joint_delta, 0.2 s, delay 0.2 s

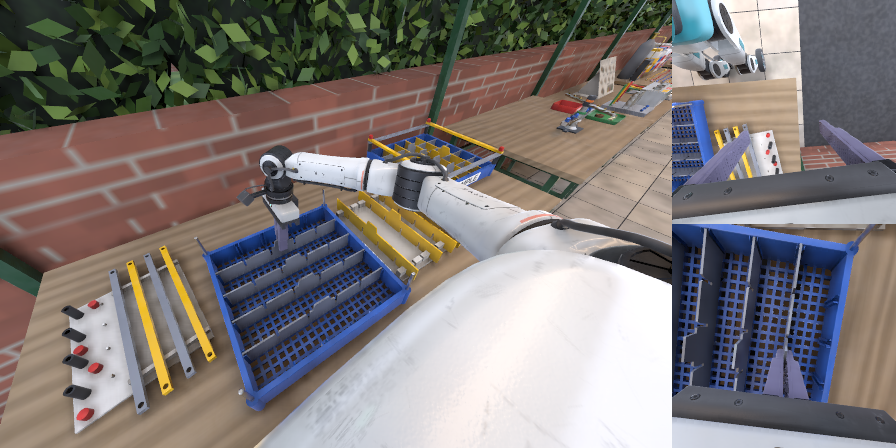R joints 70 31 -74 68 -102 84 -51, 570 -194 54, 1 14 -99, 100 -8 0, 3. L joints 122 78 -96 116 107 -109 41, 351 370 298, 0 0 -100, 0 100 0, 128. Torso joints 386. Base. Head -38 44. Camera 134 -51 558, 56 -45 -70, -62 -78 0

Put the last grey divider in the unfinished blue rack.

R496501500500499496498519 B500500500
